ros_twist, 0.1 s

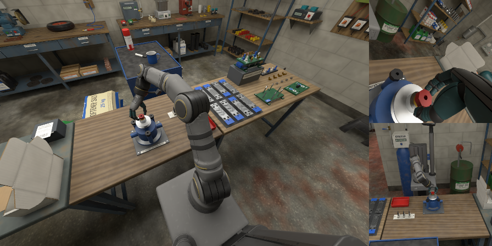R 496 136 185, 0 -1 -100, -40 92 -1, 34, tips 15 15 105, 20 61 105, 6 61 105. Base. Camera 8 125 659, 56 -28 -78, -45 -89 0

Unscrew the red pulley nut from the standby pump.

twist: {linear: {x: 0.003, y: 0.000, z: 0.000}, angular: {x: -0.03, y: -0.01, z: -2.19}}
gripper: {position: 0.039}
thumb: {thumb_x: 0.000, thumb_y: 0.000, thumb_z: 0.000}
index: {index_x: 0.000, index_y: 0.000, index_z: 0.000}
middle: {middle_x: 0.000, middle_y: 0.000, middle_z: 0.000}
cmd_vel: {linear: {x: 0.000, y: 0.000}, angular: {z: 0.00}}
